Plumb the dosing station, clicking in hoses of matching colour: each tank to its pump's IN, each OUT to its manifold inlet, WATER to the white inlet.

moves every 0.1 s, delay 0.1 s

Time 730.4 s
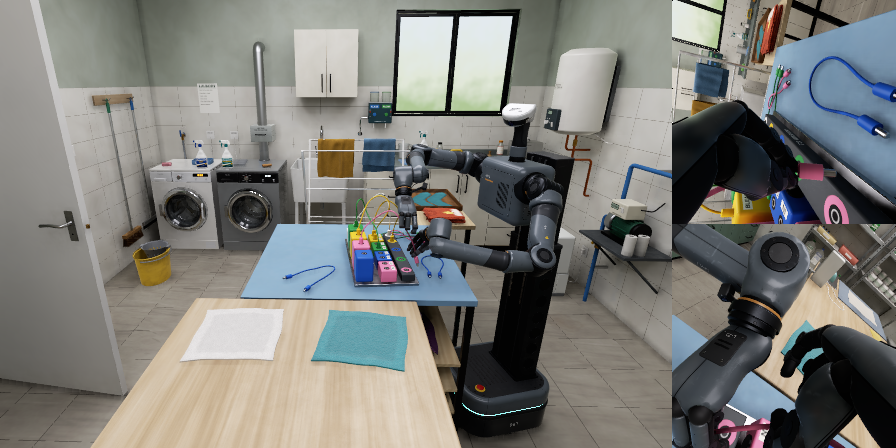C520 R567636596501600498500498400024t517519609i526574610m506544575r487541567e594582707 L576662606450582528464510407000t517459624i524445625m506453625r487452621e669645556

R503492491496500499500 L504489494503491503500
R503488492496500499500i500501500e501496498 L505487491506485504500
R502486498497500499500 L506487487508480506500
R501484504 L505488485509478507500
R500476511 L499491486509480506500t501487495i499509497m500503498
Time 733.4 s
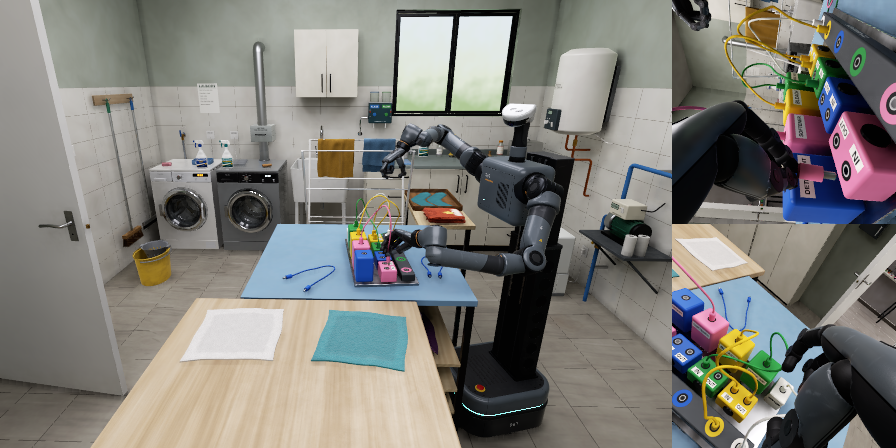C520 R561604686508599487403504475032t517513609i527579610m506544575r487541567e635567774 L547655592429569512511527404000t516459624i524446625m506454624r487452621e664648562

L496508506
L496507506
L498506504
R500500500 L500504501
L501504499
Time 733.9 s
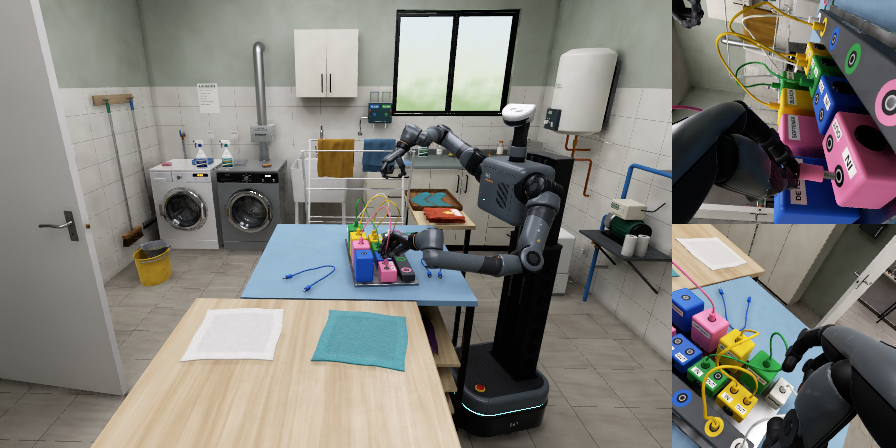C520 R561604686508599487403504475032t517513609i527579610m506544575r487541567e635567774 L545658594429569512511527404000t517459624i524446625m506454624r487452621e663649563

L501505498
L502505497
L504504495
L503504495t502487495i499509497m500502499
Lt502485495i499510497m500503499
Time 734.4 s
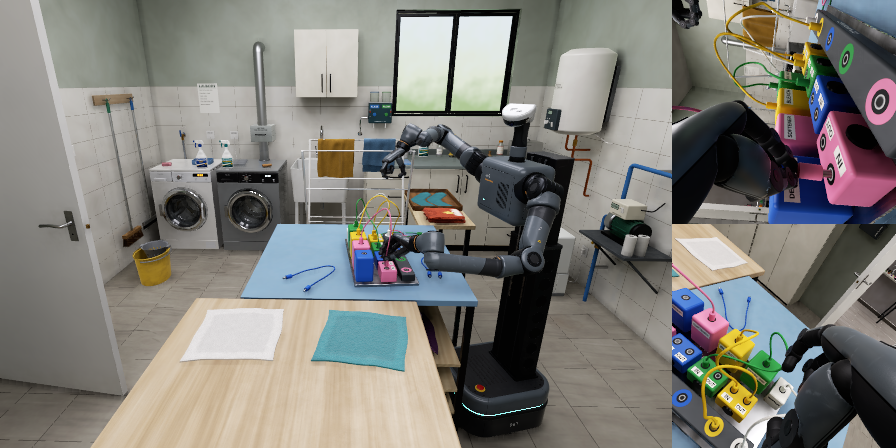C520 R561604686508599487403504475032t517513609i527579610m506544575r487541567e635567774 L546660594428569512511528404000t516459624i524446625m506454624r487452621e664650564

L500504499t502483494i499511496
Lt502481493i499512495m500504498
Lt502479492i499514495
L500503499t502479491i499514494m500505497
hold
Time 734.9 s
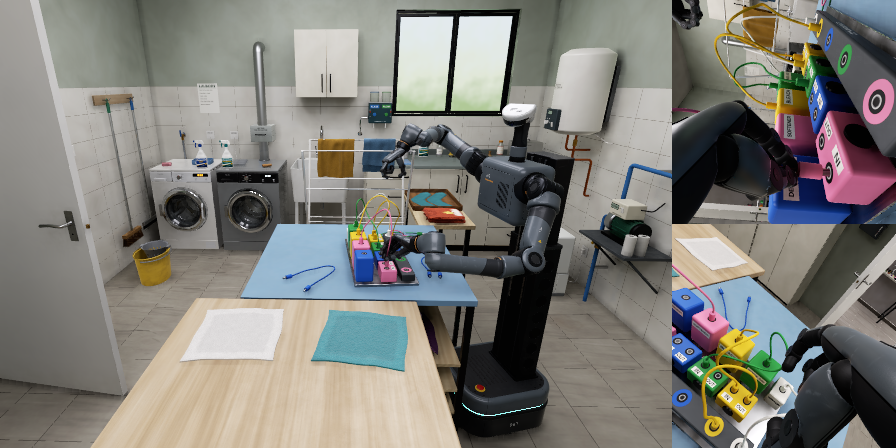C520 R561604686508599487403504475032t517513609i527579610m506544575r487541567e635567774 L547660593428569512511528405000t517457624i524445626m506454624r487452621e665650563

hold
Lm500504498
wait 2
L500505499t503476489i499518493m500505497
L500509498t503475488m500506497
L500513497
L500514497499500499500t503475488
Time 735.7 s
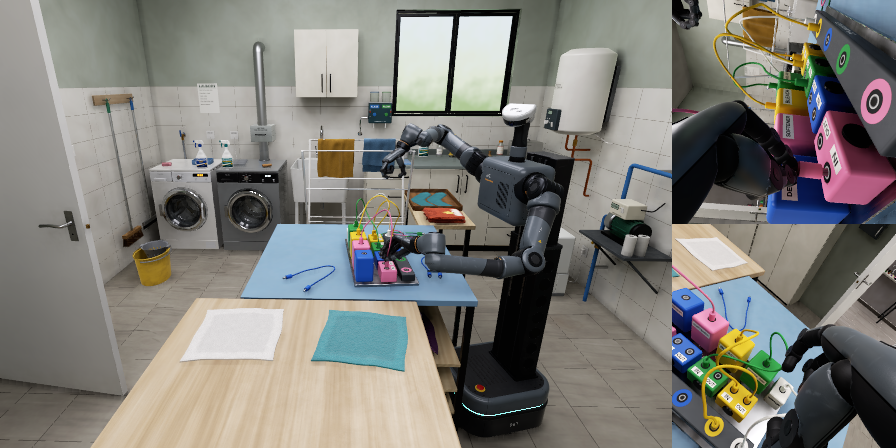C520 R561604686508599487403504475032t517513609i527579610m506544575r487541567e635567774 L547661593428569512511528405000t517456623i524444626m506455624r487452621e665650564

L500516497499500498500i498519492
L499519497499500497500
L498520497
L498521497498500497500
L498522497
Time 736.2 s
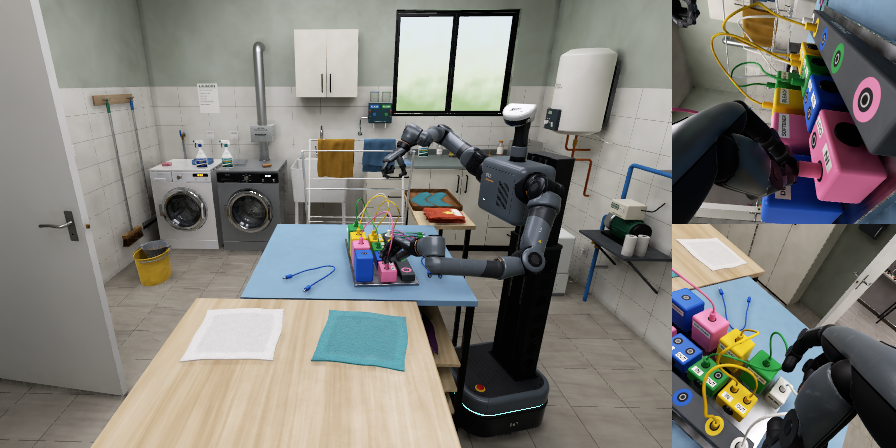C520 R562604686507599487403504475032t517513609i527579610m506544575r487541567e635567774 L547663593428569513511528405000t517456623i524444626m506455624r487452621e665651564

hold
hold
L498521497
L499516498499500498500t502481491i499515494m500502498r500497500
L499510498500500500500t501499498i500501498m500488502r499487501
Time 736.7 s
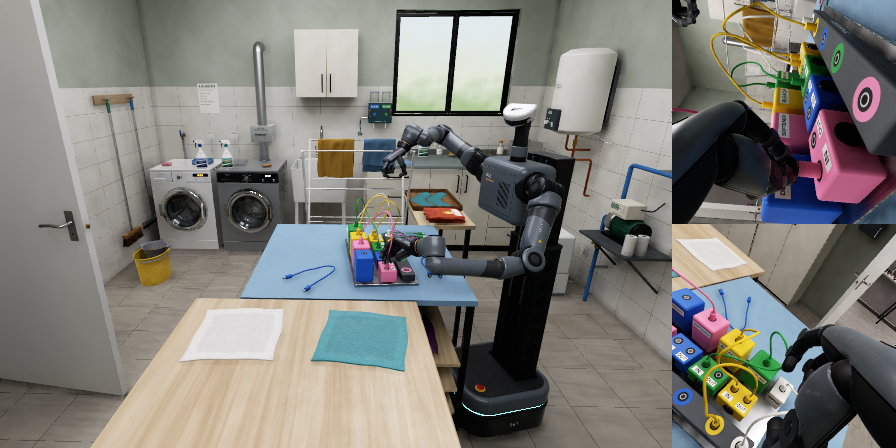C520 R562604687507599487403504475032t517513609i527579610m506544575r487541567e635567774 L547663593428569512511528405000t517456623i524444626m506455624r487452621e664651564

L499503499t500518500i501485500m500478501r498478500
L500498500t499524501i502482500m500476502
L501495501t499525501i502483499m500482500r499490499
Lt500512500i501493499r499493500
L502497501t500504500
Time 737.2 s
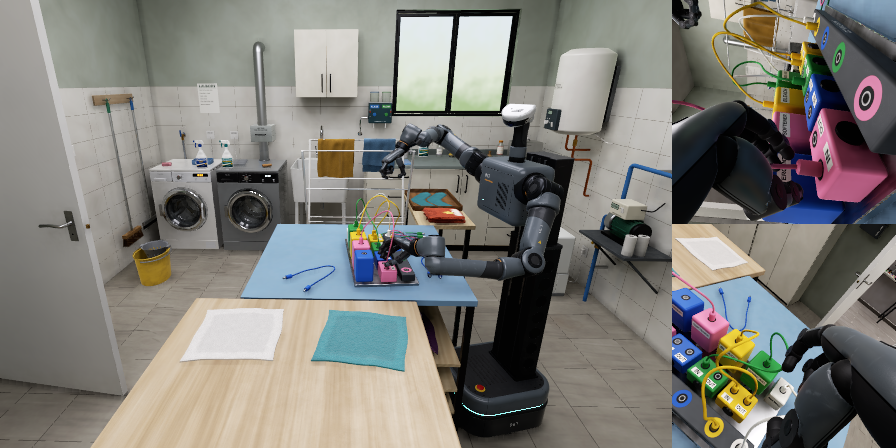C520 R561605686508599487403504475032t517513609i527579610m506544575r487541567e635567773 L547662592428569513511529405030t517476624i526428625m506431625r485431621e665651564

L504499501i500501500
L510500501
L515500501t500499500
L515497502
L514493502
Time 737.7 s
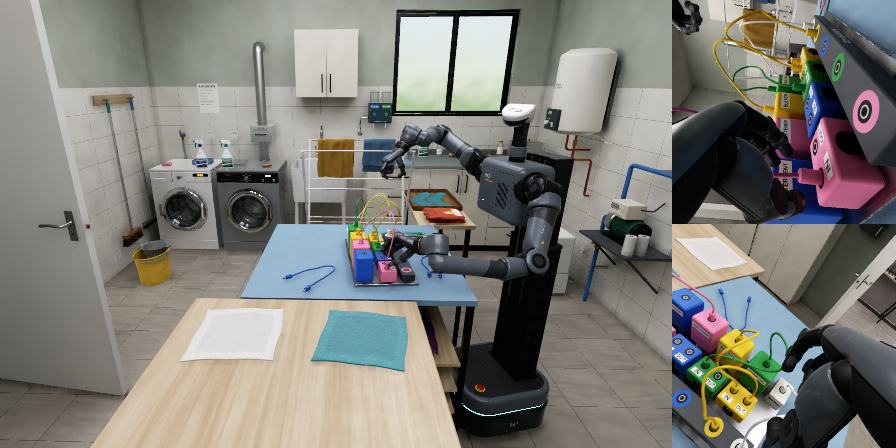C520 R561604686508599487403504475032t517513609i527579610m506544575r487541567e635567773 L551661593428569512511528405037t517480624i526427624m506427624r485427621e669651562

L518488503e514502496
L524483504e519501494
L531478504e524499491
L535474505
L536471504
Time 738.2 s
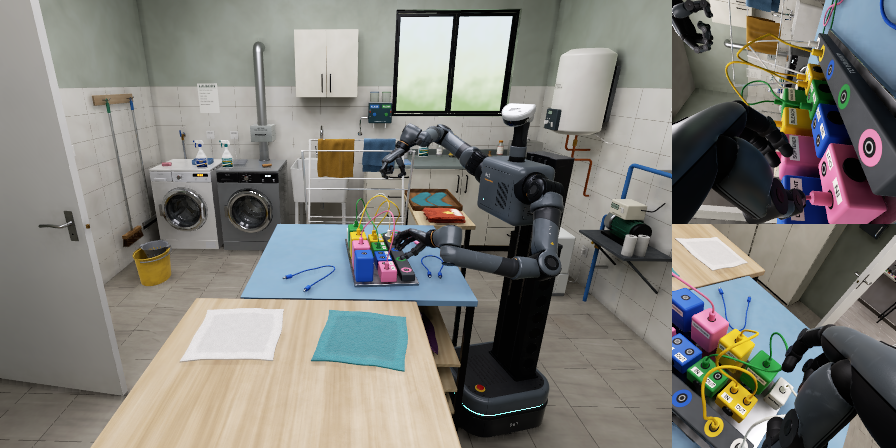C520 R561604686508599487403504475032t517513609i527579610m506544575r487541567e635567774 L562654595428569512511528405036t517479624i526427624m506427624r485427621e678652559

L534468503
L528464500500500499500
L521460497499499498500
L514456492499498496500
L508453488500497495500e487476484
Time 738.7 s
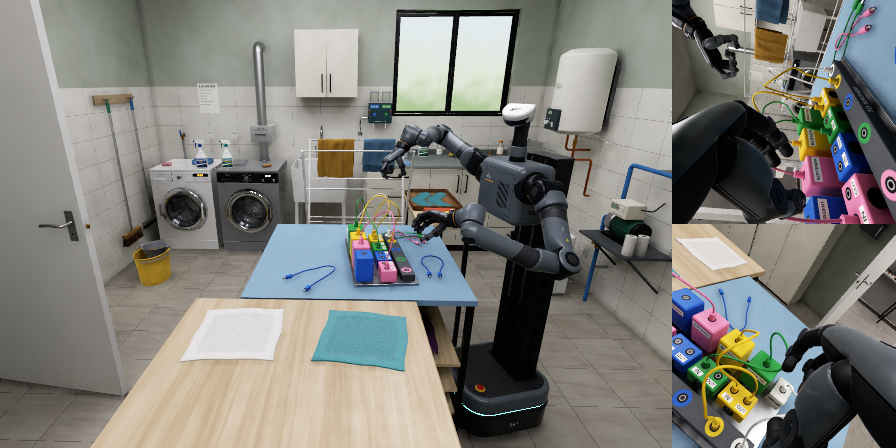C520 R561604686508599487403504475032t517513609i527579610m506544575r487541567e635567774 L579635595429570510513527405036t517479624i526427624m506427624r485427621e688645551

L503451486500497495500
L499453486499497496500
L498463488499497497500
L499475492500498498500
L500488496500499499500
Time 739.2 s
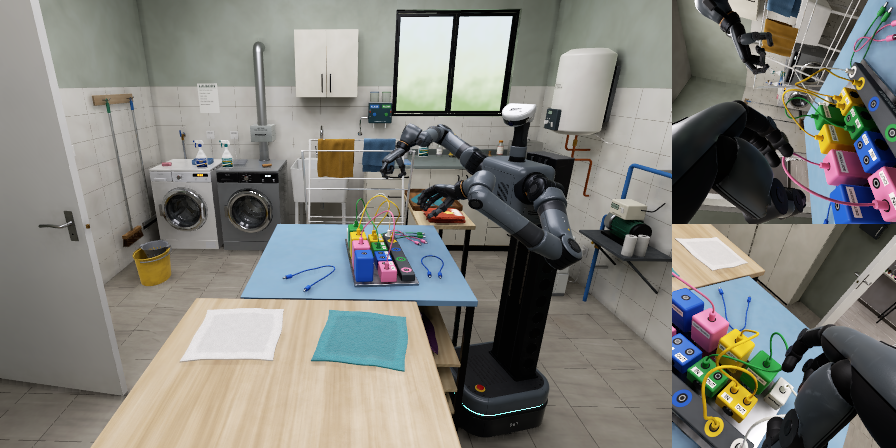C520 R561604686508599487403504475032t517513609i527579610m506544575r487541567e635567774 L581611588435575505521524405036t517479624i526427624m506427624r485427621e680631543

hold
L500500500
hold
hold
B496500505
B488500515
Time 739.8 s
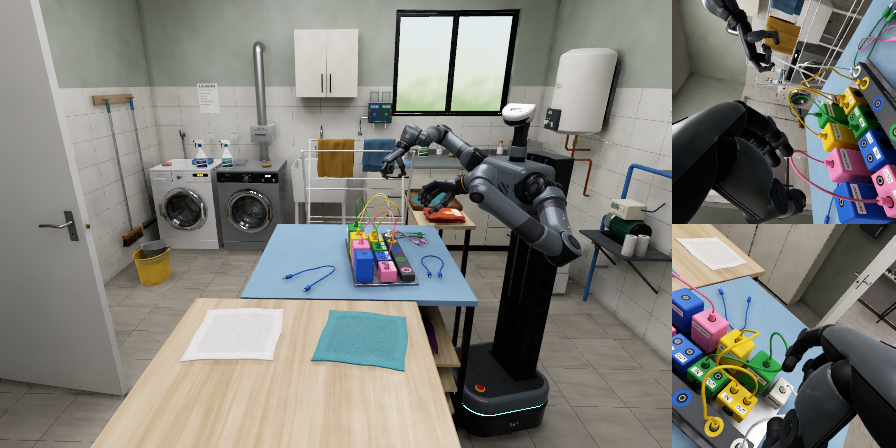C520 R561604686508599487403504475032t517513609i527579610m506544575r487541567e635567774 L581608587435576504522524406036t517479624i526427624m506427624r485427621e679629542

B479499527
R505498499 L506498499 B471499538
R505497498 B463498546
L504499499 B456498554
B450497561
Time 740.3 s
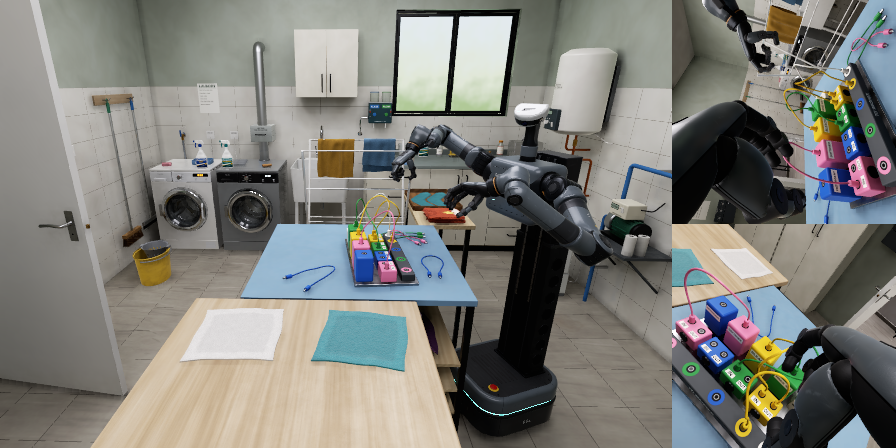C520 R574604672509599488407504462032t517513609i527579610m506544575r487541567e635567769 L606608576435576496534524409036t517479624i526427624m506427624r485427621e705629544

B446497567
R502499501 B442496572
L502499501 B438496575
B436495578
B436495578
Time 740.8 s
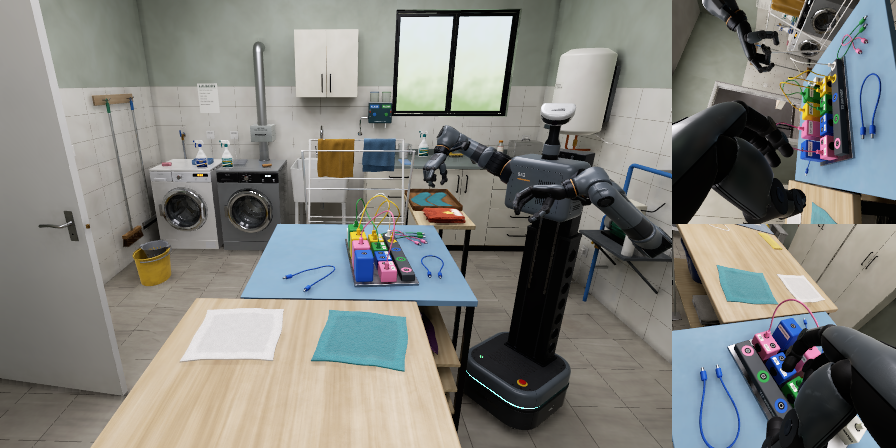C520 R606604649512599491421504439032t517513609i527579610m506544575r487541567e639566759 L663608565439576479557524422036t517479624i526427624m506427624r485427621e765629560

B437495578
B438495573
R498501501 B441496571
B445496565
B450497560
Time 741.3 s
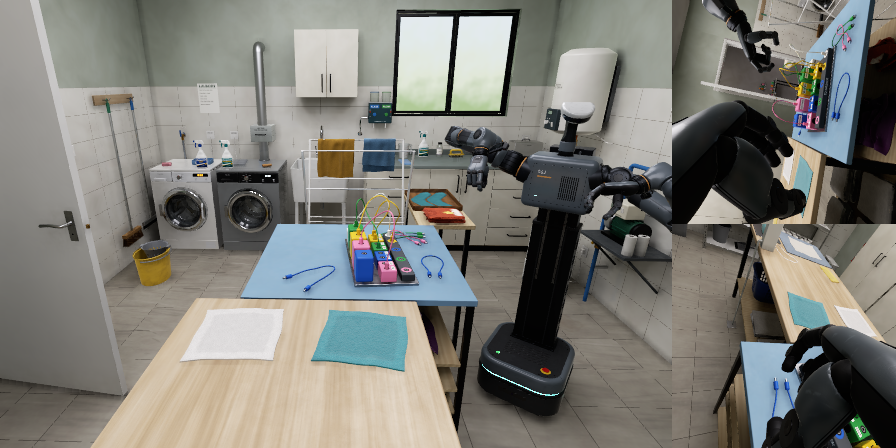C520 R647604635514599495442504419032t517513609i527579610m506544575r487541567e646566750 L726608572447576462577524441036t517479624i526427624m506427624r485427621e825629597

R498501500 B456497553
B463498544
L497501499 B471498534
R497501499 B479499524
L496501498 B487499515
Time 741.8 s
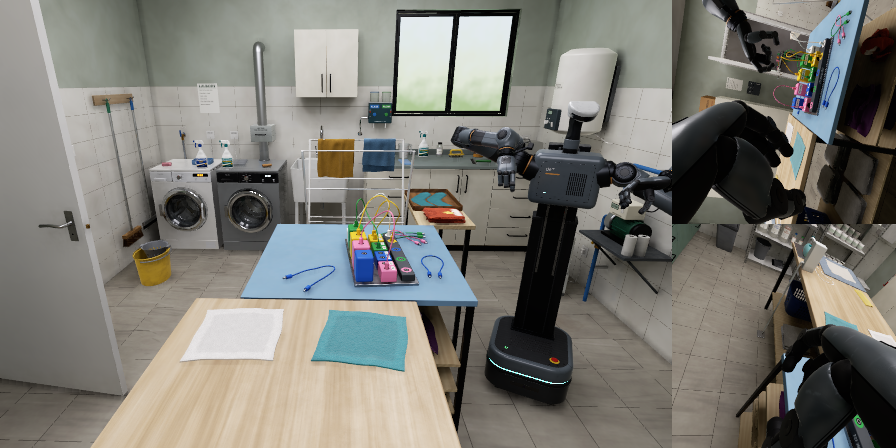C520 R673604633515599497457504410032t517513609i527579610m506544575r487541567e653566746 L762608585455576453586524456036t517479624i526427624m506427624r485427621e857629630

R497502499 L496501498
B504499502
B512499501
R498501498 B519499504
B525499506
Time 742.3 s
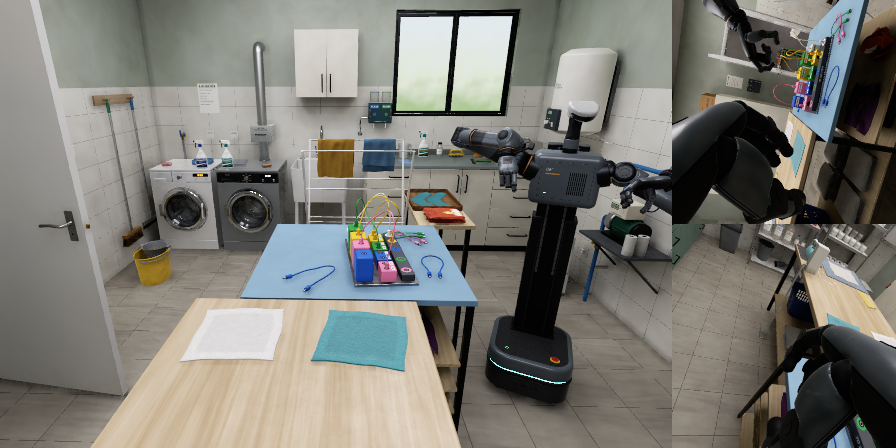C520 R673604632515599497457504410032t517513609i527579610m506544575r487541567e653567745 L761608584455576453587524456036t517479624i526427624m506427624r485427621e859629632

B532500507
B538500507
B544500506
B549500504
B555500504
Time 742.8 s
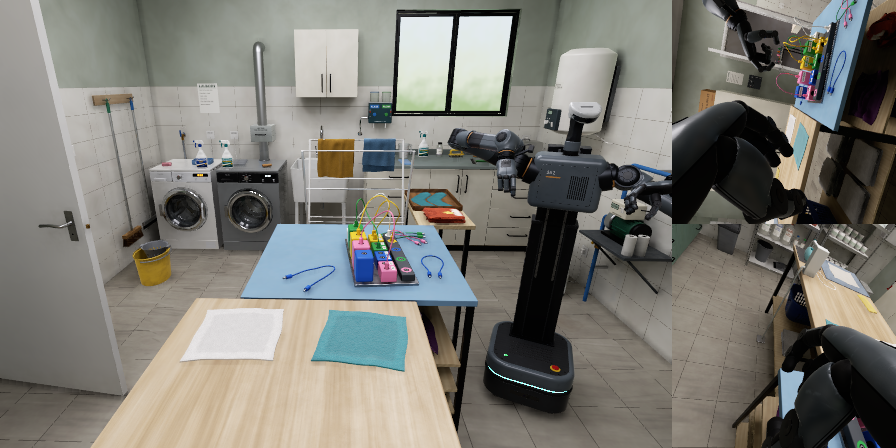C520 R664604614515599497458504409032t517513609i527579610m506544575r487541567e645567729 L753608566455576453587524457036t517479624i526427624m506427624r485427621e851629615

B559500504
B563501504
B566501504
B569501503
B570501501
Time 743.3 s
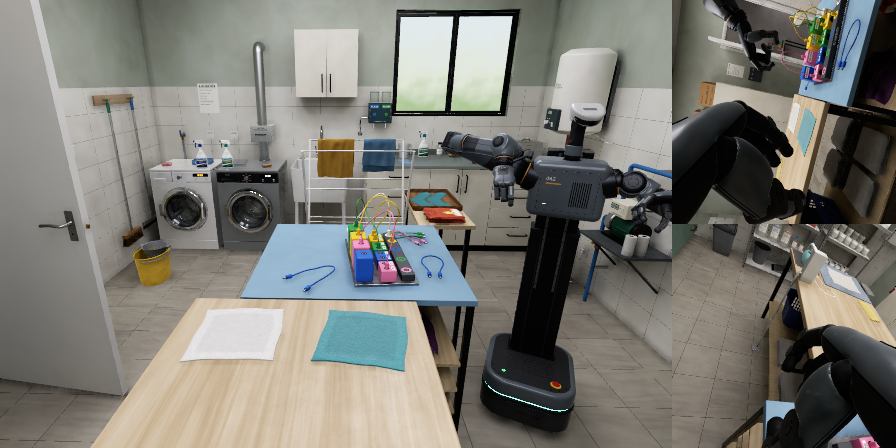C520 R649604583515599498458504409032t517513609i527579610m506544575r487541567e630567699 L738608535455576453587524457036t517479624i526427624m506427624r485427621e837629586

B571501501
B572501500
B572501499
B570501499
B568500498
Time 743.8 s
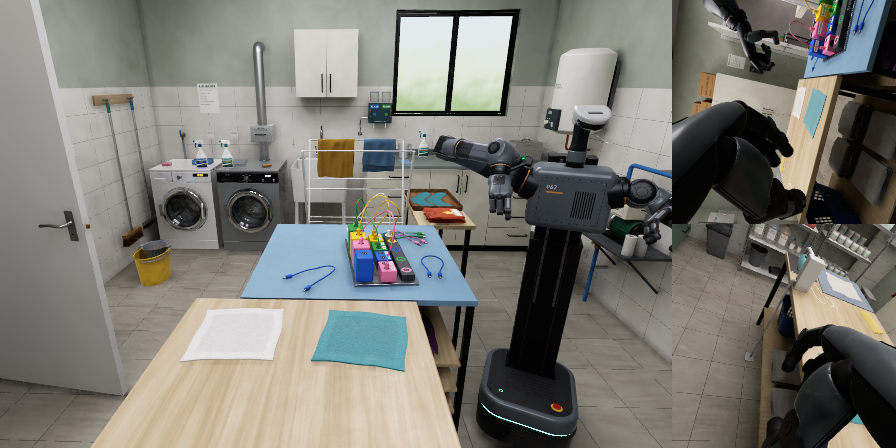C520 R632604547515599498458504409032t517513609i527579610m506544575r487541567e612567663 L721608500456576453587524457036t517479624i526427624m506427624r485427621e820629552

B566500498
B563500498
B559500500
B554500499
R501499501 B549500500
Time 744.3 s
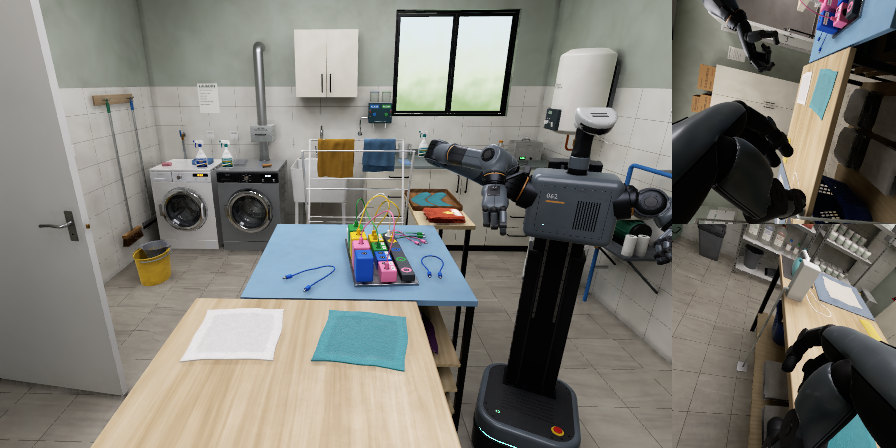C520 R616605516515599498458504409032t517513609i527579610m506544575r487541567e597567632 L705608469455576453587524457036t517479624i526427624m506427624r485427621e804629520

B544500500
B538500500
B531500500
B525500500
B518500500
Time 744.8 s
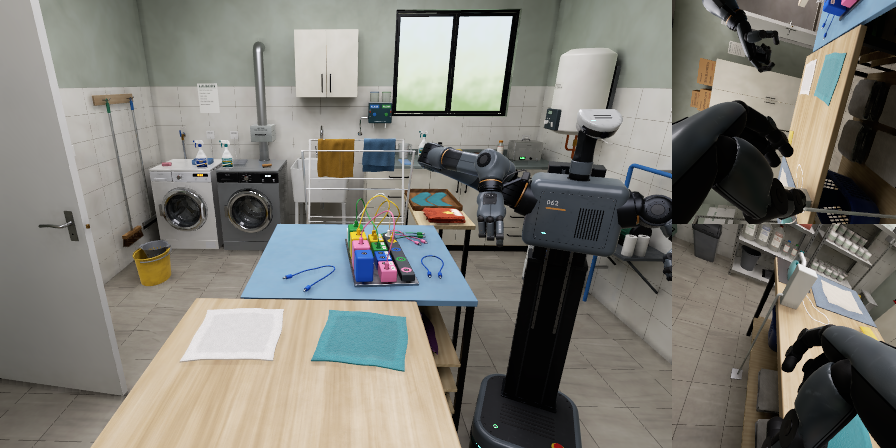C520 R607605497515599498458504409032t517513609i527579610m506544575r487541567e587567611 L696609449455576453587524457036t517479624i526427624m506427624r485427621e794629499

B511500500
hold
hold
R500499503t500500499i500499499
R496501506501503500500t500501499
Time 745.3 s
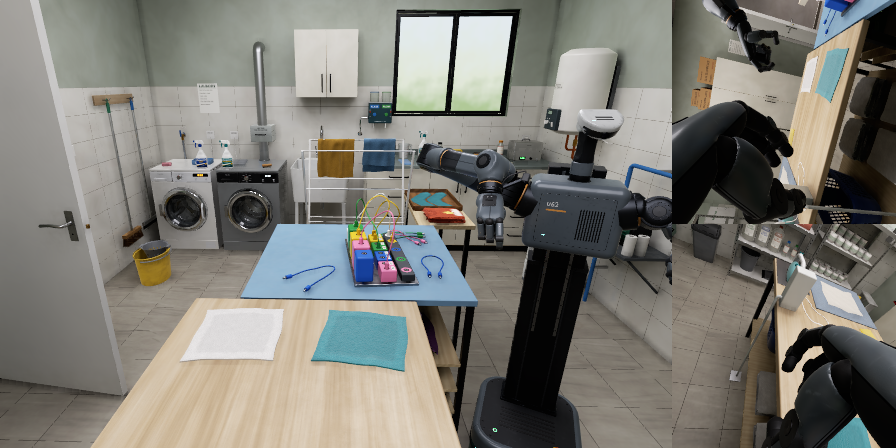C520 R605604494515599498458504409032t517513609i527579610m506544575r487541567e584567606 L694608446455576453587524457036t517479624i526427624m506427624r485427621e791629494

R489505510502506501500t500502499i500498499
R479509519504511502500t500504499i500497499m500500499r500500499
R472512529505515502500t500502499i500498500m500500499r500499500
R468513535506518503500t500504499i500496499r500500499
R466513537507519503500t500500499i500499500m500500501r500500501
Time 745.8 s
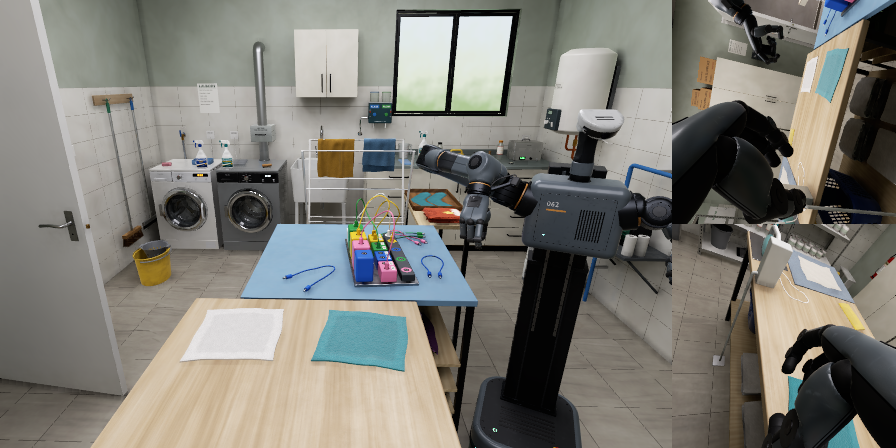C520 R595609504512599501442508419027t517517608i527576609m506544574r487540567e585569613 L694608446455576453587524457036t517479624i526427624m506427624r485427621e791629494

R465514536507519503500m500500501
R465514535507519503500t500499500r500500501
R466514534507519503500t500501500
R466514535507519503500t500502500i500499500r500500499 L501500500
R465514536507519503500t500503500i500497500m500500499
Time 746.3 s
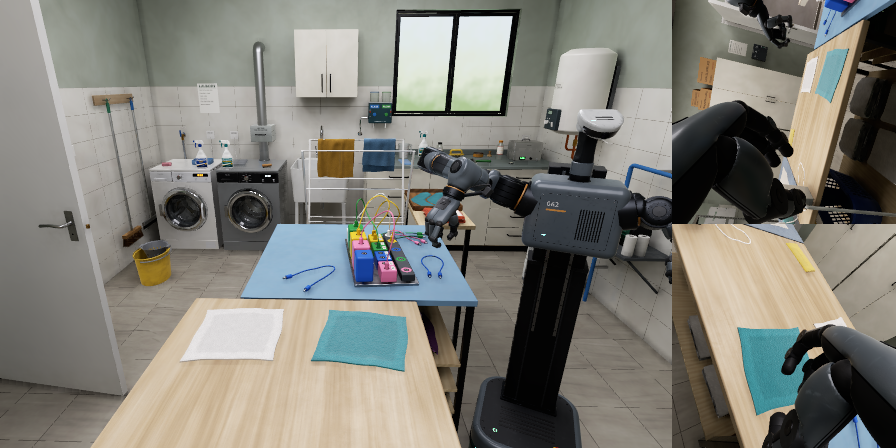C520 R576616524509599510416513447026t517517607i527575609m506544575r487540567e589572625 L694608446455576453587524457036t517479624i526427624m506427624r485427621e791629494

R464514536507519503500t500502500i500498500m500500499
R465514535507519503500t500502500i500498500
R465514535507520503500t500505499i499495498m500500497r500500497e503504507
R465514536507520504500t500499500i500499500m500500501r500500501e502505505
R464514536507519504500t500503500i500497500m500500499r500500499
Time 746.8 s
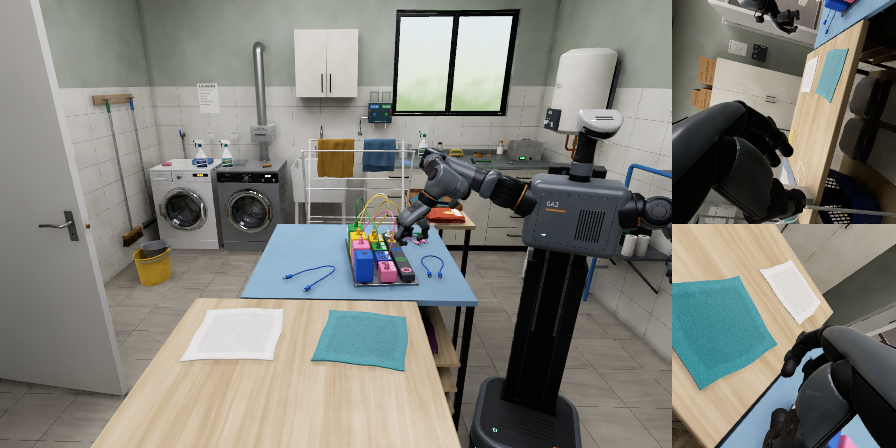C520 R556624544509598519402512483019t517522607i526570608m506544573r487540565e592574631 L695608446455576453587524457036t517479624i526427624m506427624r485427621e791629494

R464515536507519503500t500500501i500501501m500500502r500500502
R464514536507519503500t500502500i500498500m500500501r500499500 L499500500
R465514536507519503500i500500501r500500501 L499500500
R464514536507519503500t500501500
R462515537507520503500t500502500i500498500
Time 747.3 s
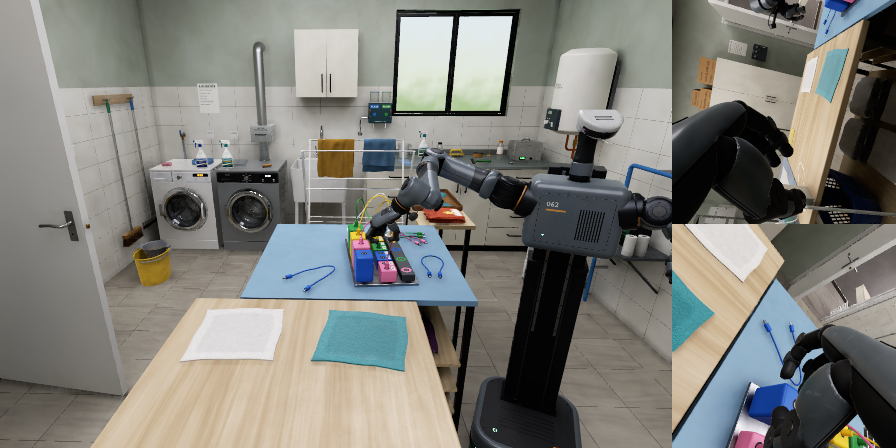C520 R536632564512595528402507520017t518523607i526569609m506544575r487540566e592575631 L694608446455576453587524457036t517479624i526427624m506427624r485427621e791629494

R461517540507521504500i500499500
R460519542507521504500t500502500i500497499
R460520543507520504500i500499500
R462520541507518503500t500502500i500497499m500500499r500500499
R466521539506516503500t499500500i500500501m500500501r500499500
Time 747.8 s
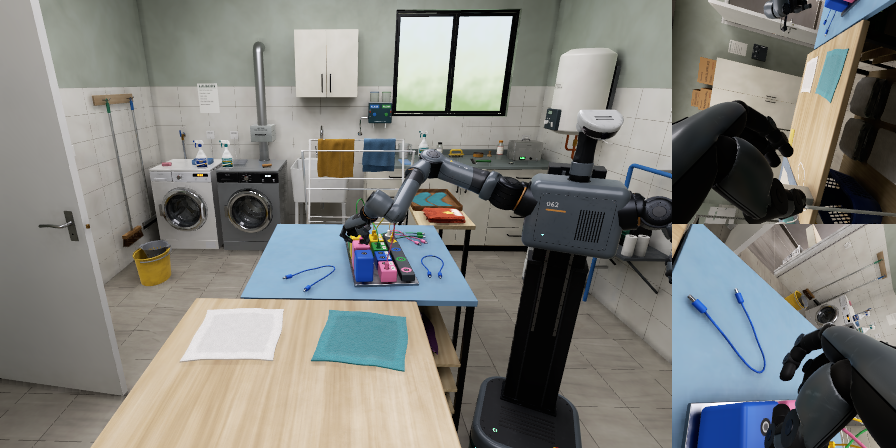C520 R517640584518592534415497553014t518525607i526567609m506544575r487540567e588575624 L694608446455576453587524457036t517479624i526427624m506427624r485427621e791629494

R471521535504513503500i500501500m500500501r500500501
R476521532503510502500t500499500r500500501
R480523529502506502500e493506486
R483525528502503501500m500500499
R484527528501501501500
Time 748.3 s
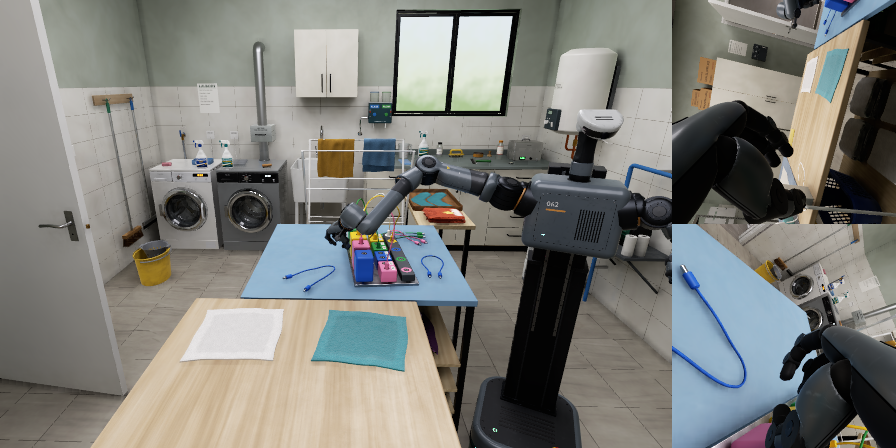C520 R501653605523590537430489571014t517525607i526568609m506544576r487540567e582580615 L694608446455576453587524457036t517479624i526427624m506427624r485427621e791629494

R486529528
R489524523
R493517516
R497508508
hold
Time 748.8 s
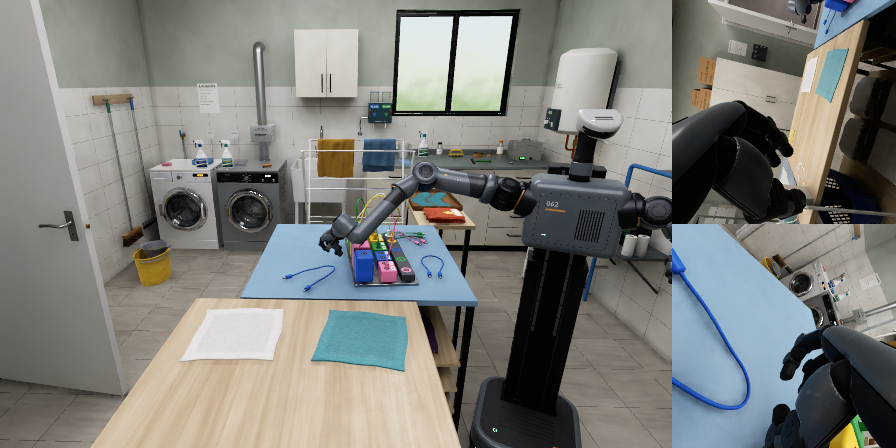C520 R494666617523590537430488571014t517525607i526568609m506544575r487540567e580585610 L694608447455576453587524457036t517479624i526427624m506427624r485427621e791629494

hold
R500500499 L501500500
R500503499500501500500
R498514495500502500500
R497526491500502500500
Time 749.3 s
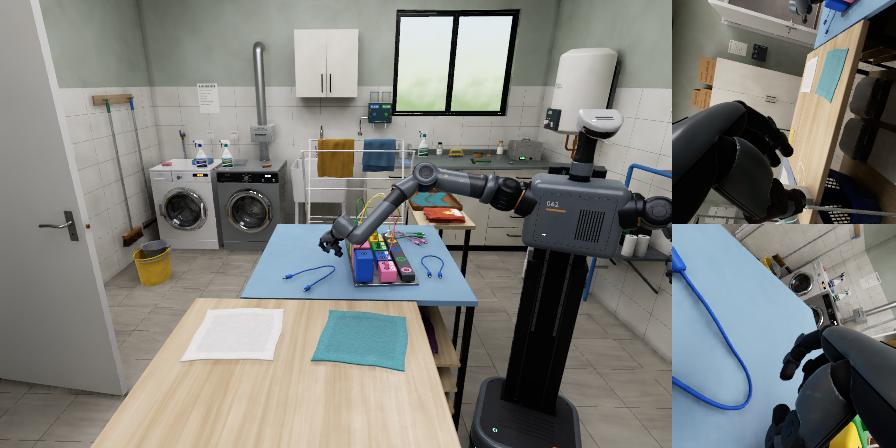C520 R495666617523590537431488571014t517525607i526568609m506544575r487540567e580585610 L695608446455576453587524457036t517479624i526427624m506427624r485427621e791629494

R497533489500502500500
R497532490500502500500
R498527494
R500522499
R501517501
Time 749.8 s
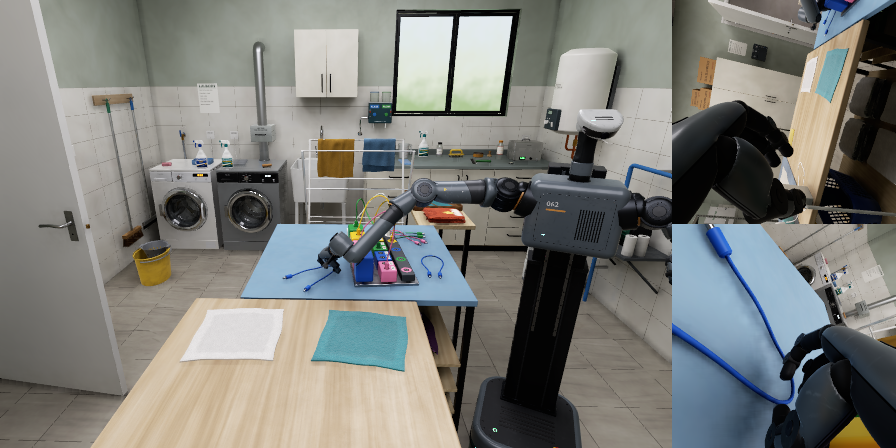C520 R493683612524590536433488574014t517525607i526568609m506544575r487540567e577597599 L694608446455576453587524457036t517479624i526427624m506427624r485427621e791629495

R501513501
R500507500e499505494 L499500500
Rt501500501
hold
Rt501504500i500496499m500500499r500500498
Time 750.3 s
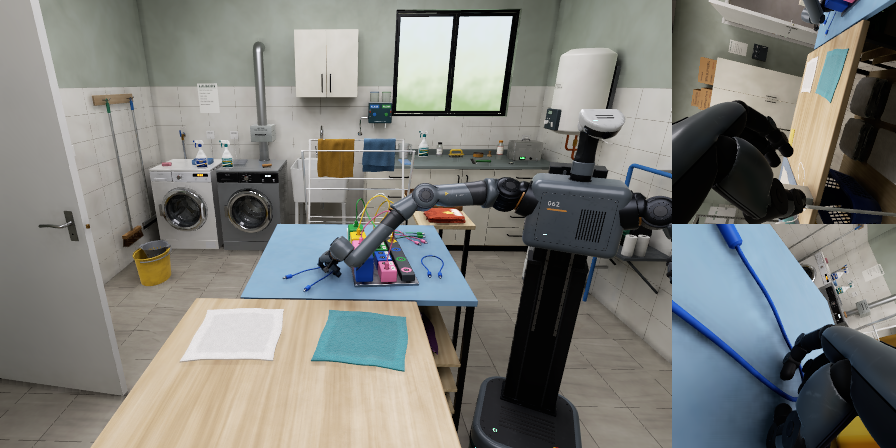C520 R493686612524590536433488574014t517526606i526568608m506544575r487540567e577601596 L695608446455576453587524457036t517479624i526427624m506427624r485427621e791629494

Rt502508498i500492497m500500497r500500497
Rt502513496i499488495
R500503501t502513496i499489495m500500497r500500497
R500497501t502510498i499492497m500500497r500500497
R500490500t501506499i499495499m500500497r500500497
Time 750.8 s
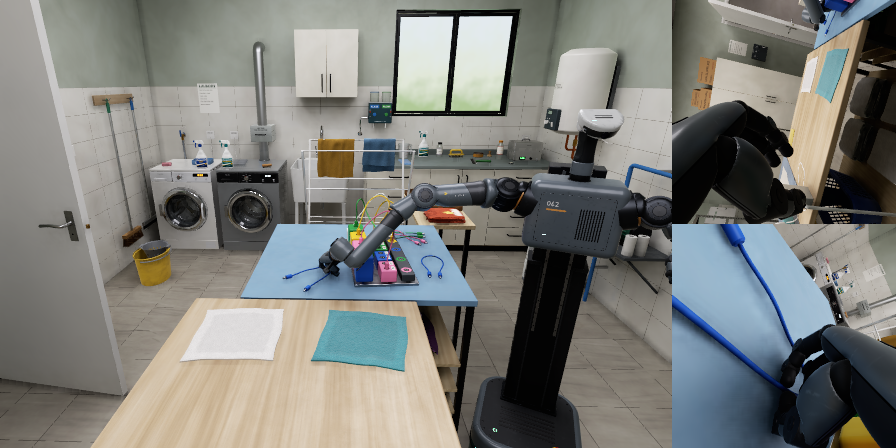C520 R493687612524590536433488573000t518538603i525556603m506544571r487540563e577601596 L694608446455576453587524457036t517479624i526427624m506427624r485427621e791629494

R500484500t501504500i500496500m500500497r500500497
R500482499t500502501i500497501m500500497r500500497 L502500500
R499482499500500501500t500501501m500500497
R499482498500500502500t500502500i500496500m500500497r500501497
R498474498501500503500t500504499m500500497
